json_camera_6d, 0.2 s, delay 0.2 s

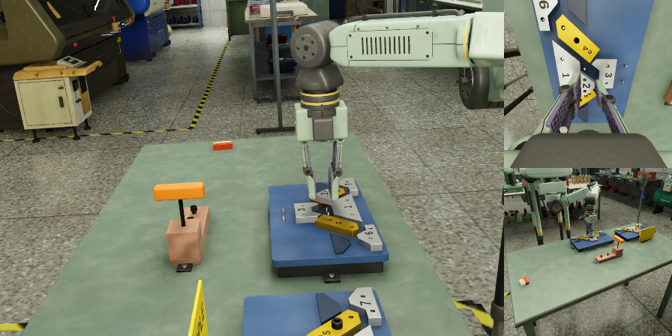R 123 33 941, 7 93 35, -100 6 5, 24. Base. Camera 446, -7 -94 -34
{"arm": {"position": [0.123, 0.033, 0.941], "rotation": [-0.021, 0.353, -0.935, -0.997, 0.062, 0.046], "gripper": 0.024}, "base": [0.000, 0.000, 0.000]}

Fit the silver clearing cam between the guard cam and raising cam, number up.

{"arm": {"position": [0.124, 0.041, 0.933], "rotation": [-0.015, 0.342, -0.940, -0.997, 0.065, 0.040], "gripper": 0.014}, "base": [0.000, 0.000, 0.000]}
